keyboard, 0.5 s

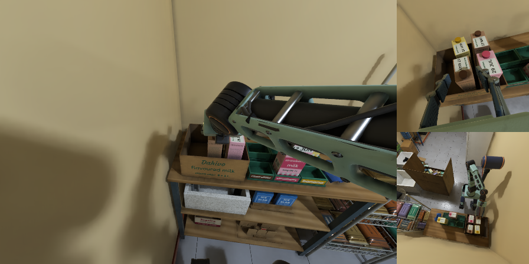R 69 296 418, 5 68 73, 100 1 -7, 70. Base. Head 4 35. Camera 552, 0 58 82, 100 0 0

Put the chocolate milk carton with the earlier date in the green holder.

> a2 f55 w39
